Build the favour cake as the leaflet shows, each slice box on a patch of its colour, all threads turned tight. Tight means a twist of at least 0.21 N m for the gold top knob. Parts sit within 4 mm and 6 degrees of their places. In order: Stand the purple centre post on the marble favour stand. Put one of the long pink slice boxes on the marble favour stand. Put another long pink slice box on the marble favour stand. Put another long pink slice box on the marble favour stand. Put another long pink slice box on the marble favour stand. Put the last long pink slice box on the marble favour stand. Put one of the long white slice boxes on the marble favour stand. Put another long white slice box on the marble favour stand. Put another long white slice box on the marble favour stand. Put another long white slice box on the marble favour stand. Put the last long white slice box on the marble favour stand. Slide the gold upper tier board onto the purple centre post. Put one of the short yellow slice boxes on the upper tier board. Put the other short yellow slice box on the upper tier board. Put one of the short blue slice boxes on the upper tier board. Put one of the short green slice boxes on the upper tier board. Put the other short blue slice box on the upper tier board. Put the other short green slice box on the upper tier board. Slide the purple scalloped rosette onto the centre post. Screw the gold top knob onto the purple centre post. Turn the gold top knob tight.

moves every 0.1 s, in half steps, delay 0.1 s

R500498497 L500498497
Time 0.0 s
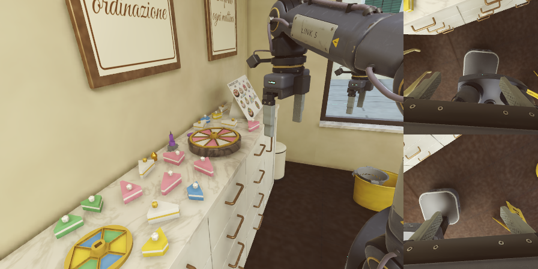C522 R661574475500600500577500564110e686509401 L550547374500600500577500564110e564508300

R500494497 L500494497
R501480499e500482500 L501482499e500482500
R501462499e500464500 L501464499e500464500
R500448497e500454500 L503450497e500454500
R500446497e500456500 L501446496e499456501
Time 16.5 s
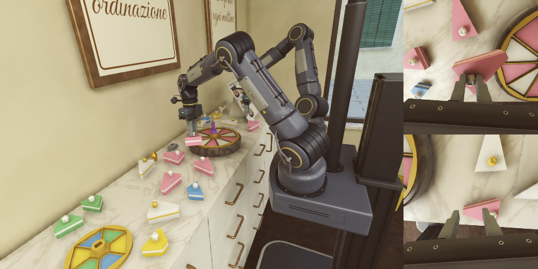C522 R566601568494600501532500595042e619497525 L489589479499600493562506579018e528503420

R551516540499494492500 L588496583498530501500
R534510525 L572510565498524501500
R517504510 L544524538500514500500
L519530514502506499500
L504520500
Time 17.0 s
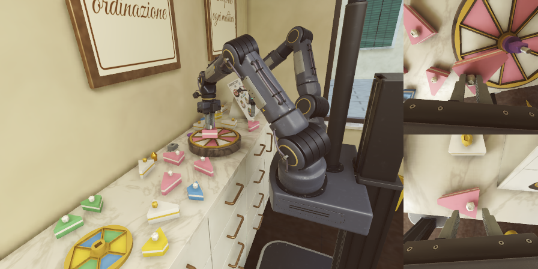C522 R576604576499600500529500596042e619499529 L506591497497600491576508565018e534505432

hold
hold
R501498497499500498500
R501498497
R501498497500500500500
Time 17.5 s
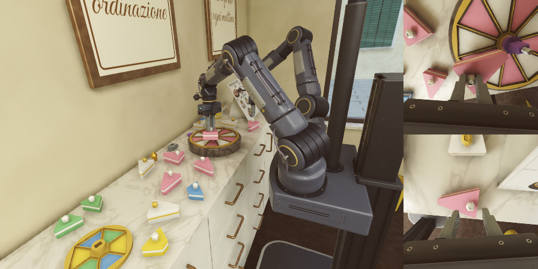C522 R575604576500600500529500596042e619499529 L507593497497600492576507564018e533505433

hold
hold
R500498496 L500500496
L498500494
R500496496
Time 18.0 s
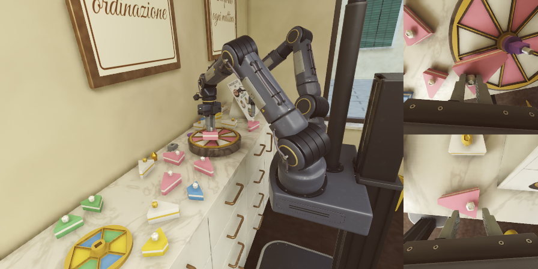C522 R575604576499600500529500596042e619499529 L507593497497600492576507564018e533505433

L500498496
hold
hold
R499508498 L501512497
R499516498 L503524497
R501522497 L503530497
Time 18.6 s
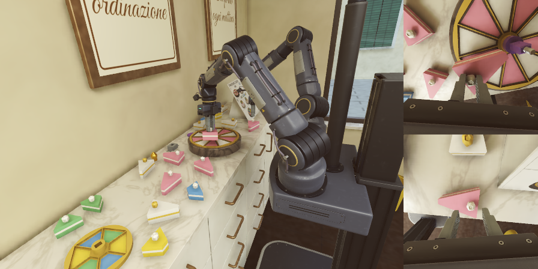C522 R575604575499600500529500596042e619499529 L507594496497600492576507564018e533506432

R501524497 L501524497
R500526496 L502518499
R501524497 L501512502502500499500
R501518497 L502510499508500499500
R501514497 L500512494516500498500
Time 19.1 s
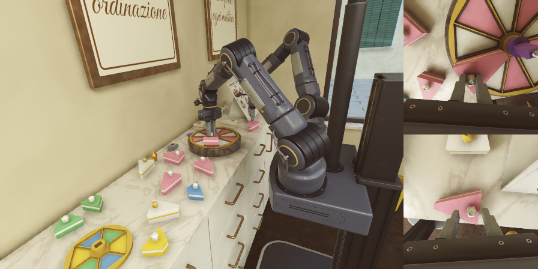C522 R575611575499600500529500596042e616501532 L507600497498600492576507564018e532507434

R501508497 L501508491514500498500
R501506497502500499471 L500504494506500500517
L501502497
R501502497
hold
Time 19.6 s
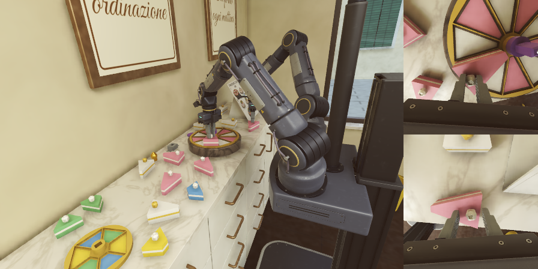C522 R575614575500600500529500596042e615502533 L507602496499600500576501564018e531506430

hold
hold
hold
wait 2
R493482492500502500500 L498484496
R482464483500504500500 L491468493500496500500
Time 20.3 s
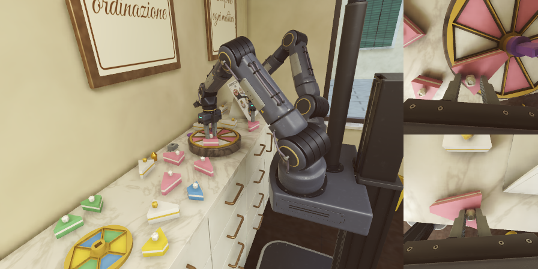C522 R575614575500600501529500596018e615502533 L507602496499600500576501564035e531506431

R457448464502508499500 L463460485502486499500
R433444443504514498500 L433468474499474498507
R415442431506518498500 L406490465499464498500
R412444428504518498500e480490482 L393514462500458500500
R409446425503518497500e474496489 L392528462500458500500
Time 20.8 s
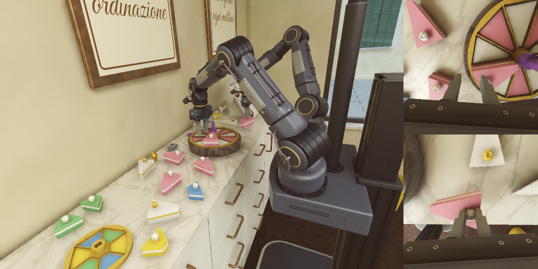C522 R562602565501600503538497593018e614498527 L494595492500600500565500576035e528506428

R408448423503520497500 L399530464500460500500
R405452422504520498500 L413528467502466499500
R409458425504518498500 L430522472503472501500
R423478434504516498500 L451514481501480502500
R439496445504514498500 L469510487500488500500
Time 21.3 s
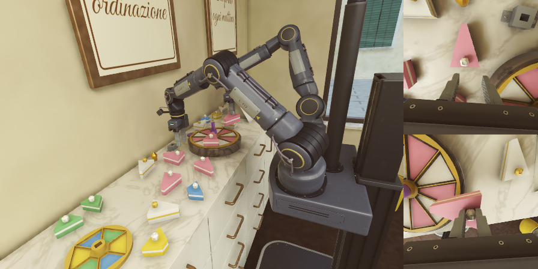C522 R538590546504600506553493585018e604497523 L470602484500600500536499593042e518515428

R466516469502508499500 L486502493500494500500
R486522486
R498518496 L502498499
hold
hold
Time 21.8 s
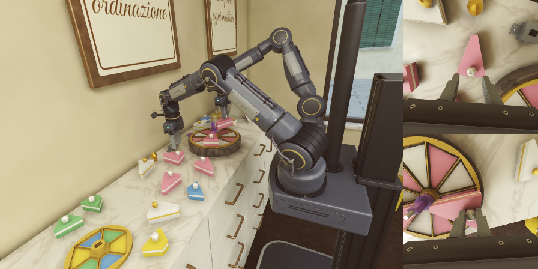C522 R529593539506600507558491581018e596499523 L465604482500600500530500595042e516517428

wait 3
R502498499 L502498499
L503498501
hold
R502498499
hold
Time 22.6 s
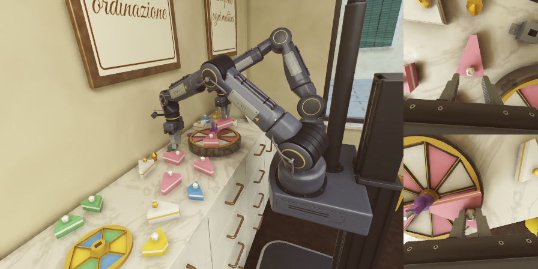C522 R529593539506600507558491581018e596499523 L465604482500600500531500595042e516517429

hold
R502514499 L501506497
R502528499 L501516497
R502532499 L501524497
R501524497 L501526497
R500516496 L501524497501500502500
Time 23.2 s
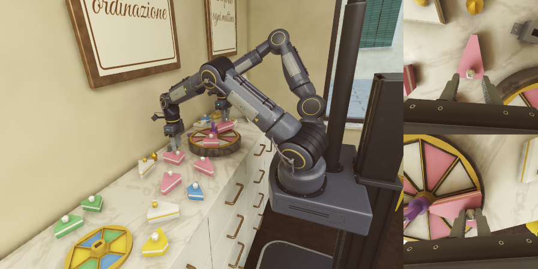C522 R529598539506600507558491581018e594501524 L465608482500600500531500595042e515518429

R498512494499500503500 L501524497
R501510497494500507500 L501520497
R504512500489500511500 L499516498
R505508502491500510500 L502508499
R503506501496500506517 L502504499500500500472
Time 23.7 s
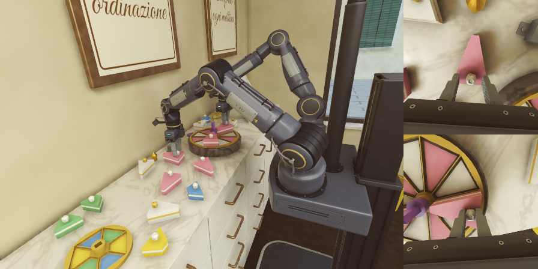C522 R529602539500600502558498581018e594501526 L465613482500600500531500595042e514520430

L502504499
hold
hold
hold
hold
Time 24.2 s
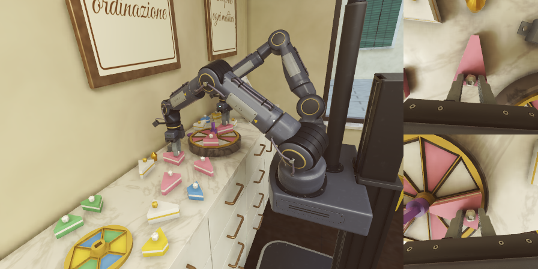C522 R529602539499600501558500581034e595501526 L465614482500600500531500595020e514521431

hold
hold
hold
R506482498 L509480501
R513464495 L519458505500502500500
R540452488500498500500 L545430516500504500500
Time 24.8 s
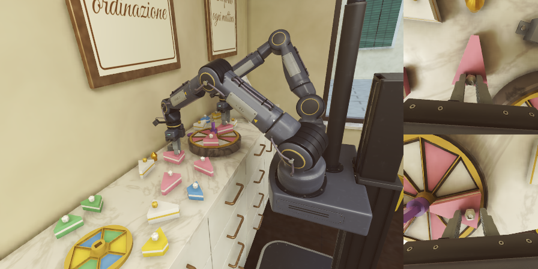C522 R530600539499600501558499581035e596501526 L466612483500600500531500595018e514520430

R571450479499496498507 L571414525499506498500
R603456473497496499500 L589404533498506496500
R616466467498496501500 L599408535498506496500
R621474468499496498500 L605418539498508496500
R616478467499494498500 L611428543498508496500
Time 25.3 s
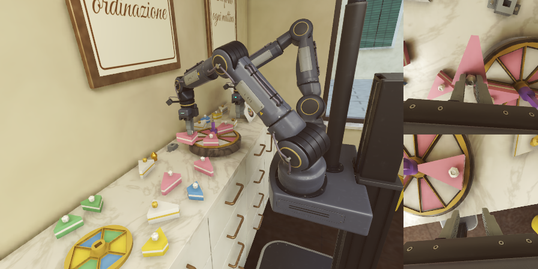C522 R552590534499600501556500583042e616493518 L486590491501600500535500593018e526508429

R601480472 L616440545498508494500
R583484475499496498500 L623446547498508494500
R560488482 L623450547498510496500
R539492489499498498500 L620458546498508496500
R519496494 L613494542498508496500
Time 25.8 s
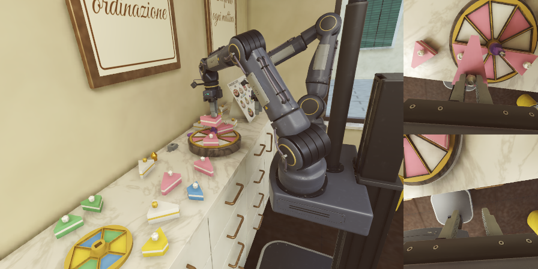C522 R573586528500600500553500585042e638491505 L516575503504600498543500590018e539502431

L597536536498508496500
L559570521
L530582509
L508570499
L503546497
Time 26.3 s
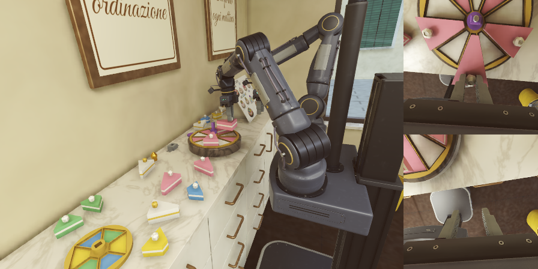C522 R575586528500600500552500585042e640491504 L533588510507600496547501588018e545504439

L501520497
L501504497
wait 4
L500498496
hold
hold
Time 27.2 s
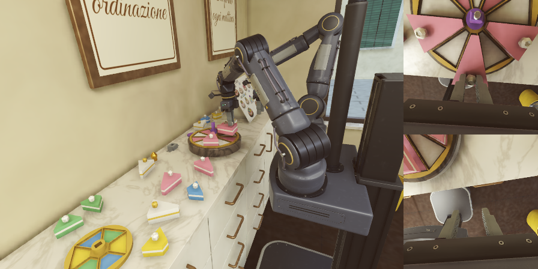C522 R575586528500600500552500585042e640491504 L534593510506600496547500589018e544505440

hold
L499514498
L499528498501500497500
L501532497
L501524497
L499516498501500502500
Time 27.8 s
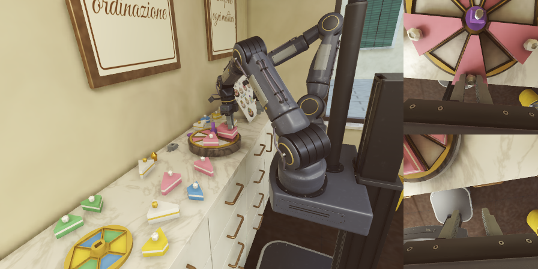C522 R575586528500600500552500585042e640491504 L533598510508600497547499589018e543506441

L496512500502500504500
L499512498506500508500
L504512494507500512500
L504508494507500512500
L503504497502500506517
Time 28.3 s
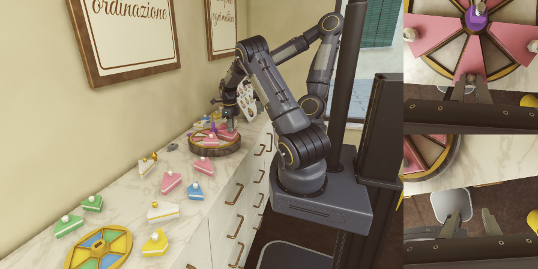C522 R575586528500600500552500585042e640491504 L533601510501600500547499588018e545506442

L501502497501500502500
L501502497
hold
hold
hold
L498478494500502500500
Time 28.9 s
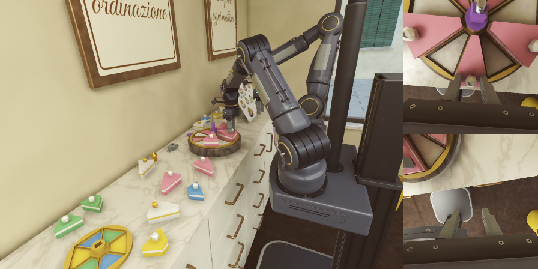C522 R575586528500600500552500585042e640491504 L534602509499600501547500588035e546505441

R498498494 L489458485500504500500
R484500483 L461458458500516500500
R467506468 L431474427500530500507
R439512447 L409492405499536498500
R414518427 L403504399499540498500
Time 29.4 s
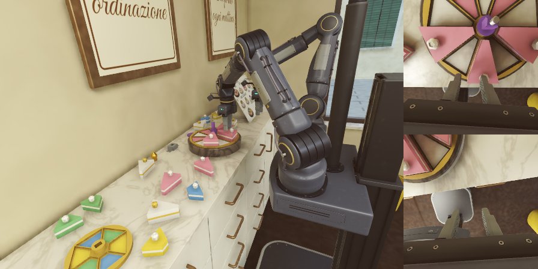C522 R571586525500600500552500585042e638491505 L526595502499600501556500583035e542501433

R400520415 L403514399500540500500
R396522411 L402514398498542501500
R396522409 L403514395498542501500
R396522409 L402514398500542500500
R396522411 L404514399500540500500
